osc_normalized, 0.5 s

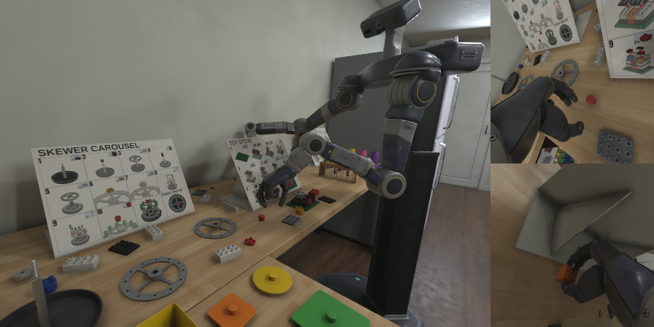R 531 -274 76, 20 11 -97, -48 88 -1, 26, tips 15 26 124, 23 67 125, 6 67 125, -10 41 57, -22 41 52. L 508 224 76, -1 1 -100, -100 0 1, 38, tips 15 -20 124, 24 -73 126, 6 -73 125, -10 -40 66, -21 -40 59. Base. Camera 634 961 373, -4 -98 -21, -100 3 2

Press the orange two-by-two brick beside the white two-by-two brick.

[-0.051, 0.039, 0.742, -0.003, 0.007, -0.141, 0.78, 0.000, 0.000, 0.000, 0.000, 0.000, 0.000, 0.000, 0.000, 0.000, -0.005, 0.017, -0.012, -0.002, 0.006, -0.004, 0.000, 0.000, 0.000, 0.000, 0.000, 0.000, 0.20, 0.000, 0.000, 0.000, 0.000, 0.000, 0.000, 0.000, 0.000, 0.000, 0.000, 0.000, 0.000, 0.000, 0.000, 0.000, 0.000, 0.000, 0.000]
